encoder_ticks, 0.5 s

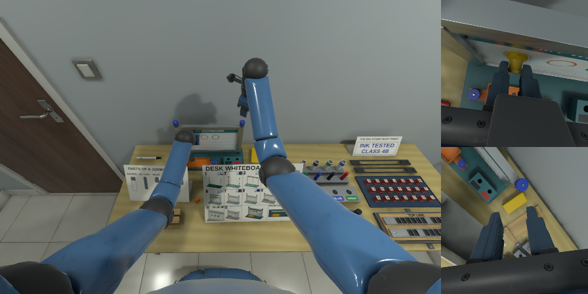R joints -11 50 75 -3 -108 128, 718 -107 395, 29 0 -96, 84 -48 26, 33. L joints -8 30 62 -6 -54 10, 745 145 164, 62 0 -79, 1 -100 0, 18. Torso joints 749. Base. Head 0 52. Camera 105 0 918, 62 0 -78, 0 -100 0
1927,2615,2903,2013,818,3501,33,1961,2390,2750,1981,1433,2160,18,749,0,0,2048,2047,2635

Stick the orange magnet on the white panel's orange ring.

1927,2615,2902,2013,818,3501,33,1961,2392,2748,1982,1436,2159,30,749,0,0,2048,2048,2636
